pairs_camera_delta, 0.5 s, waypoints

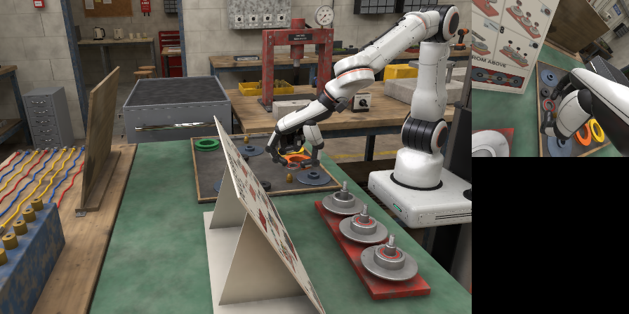R 161 28 1021, 2 93 38, -94 -11 32, 18, tips 24 39 155, 24 94 157, 9 63 90, -14 60 81, -31 59 73. Base. Camera 501, -3 -93 -37

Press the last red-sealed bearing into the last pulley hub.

position x=+73 y=-6 z=-87 rotation rx=-0.3 ry=-16.2 rz=-7.3 grip=-15 thumb thumb_x=+1 thumb_y=+10 thumb_z=-3 index index_x=+1 index_y=-9 index_z=-4 middle middle_x=+0 middle_y=+1 middle_z=-1 ring ring_x=+0 ring_y=+2 ring_z=-1 little little_x=+0 little_y=+1 little_z=-1 | base forward=+0 left=+0 turn_left=+0.0
